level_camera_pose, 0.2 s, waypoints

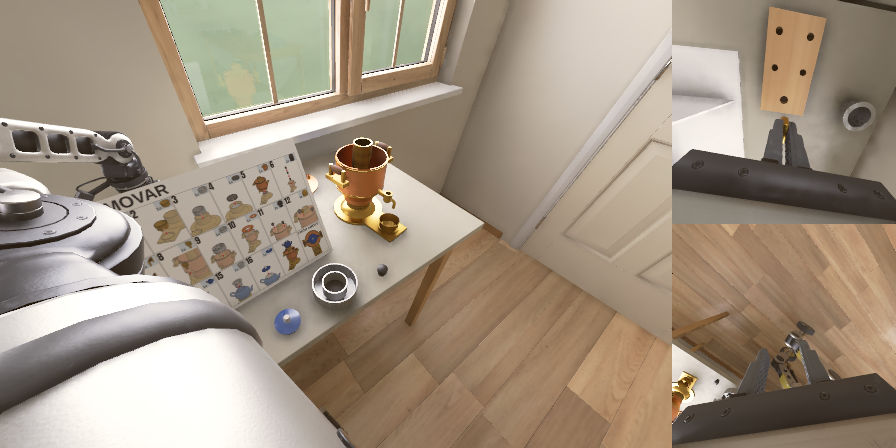R 425 162 -75, 0 100 0, 4 0 -100, 42. L -436 439 442, 0 100 0, -50 0 87, 6. Base. Head 40 45. Camera 526, 0 70 71, 100 0 0
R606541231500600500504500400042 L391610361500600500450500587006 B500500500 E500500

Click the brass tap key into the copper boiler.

L400604369500600500469500595000
